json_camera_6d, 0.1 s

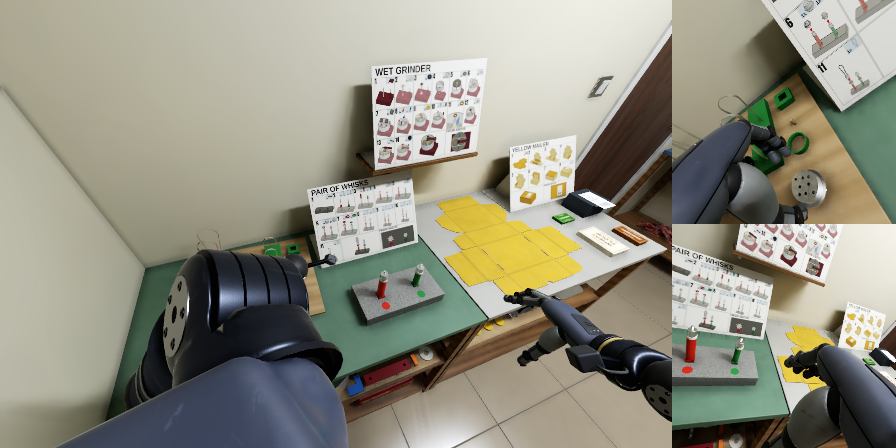R 361 206 506, -24 51 83, 19 -81 56, 96, tips 15 -12 123, 21 106 124, 4 106 125, -13 107 122, -28 104 102. L -124 185 815, 0 75 66, 34 62 -71, 55, tips 15 -11 124, 24 -81 125, 6 -82 125, -10 -40 66, -21 -39 59. Base. Head 61 42. Camera 770, 0 -75 -67
{"right": {"position": [0.361, 0.206, 0.506], "rotation": [-0.953, -0.289, -0.095, 0.189, -0.809, 0.556], "gripper": 0.096, "thumb": [0.015, -0.012, 0.123], "index": [0.021, 0.106, 0.124], "middle": [0.004, 0.106, 0.125], "ring": [-0.013, 0.107, 0.122], "little": [-0.028, 0.104, 0.102]}, "left": {"position": [-0.124, 0.185, 0.815], "rotation": [0.941, -0.226, 0.251, 0.338, 0.623, -0.706], "gripper": 0.055, "thumb": [0.015, -0.011, 0.124], "index": [0.024, -0.081, 0.125], "middle": [0.006, -0.082, 0.125], "ring": [-0.010, -0.040, 0.066], "little": [-0.021, -0.039, 0.059]}, "base": [0.000, 0.000, 0.000], "head": [1.069, 0.729]}

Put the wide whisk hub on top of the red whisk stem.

{"right": {"position": [0.361, 0.206, 0.506], "rotation": [-0.953, -0.289, -0.095, 0.190, -0.809, 0.557], "gripper": 0.096, "thumb": [0.015, -0.012, 0.123], "index": [0.021, 0.106, 0.124], "middle": [0.004, 0.106, 0.125], "ring": [-0.013, 0.107, 0.122], "little": [-0.028, 0.104, 0.102]}, "left": {"position": [-0.125, 0.194, 0.824], "rotation": [0.935, -0.237, 0.263, 0.354, 0.619, -0.701], "gripper": 0.055, "thumb": [0.015, -0.011, 0.124], "index": [0.024, -0.082, 0.125], "middle": [0.006, -0.082, 0.125], "ring": [-0.010, -0.040, 0.066], "little": [-0.021, -0.039, 0.060]}, "base": [0.000, 0.000, 0.000], "head": [1.069, 0.729]}
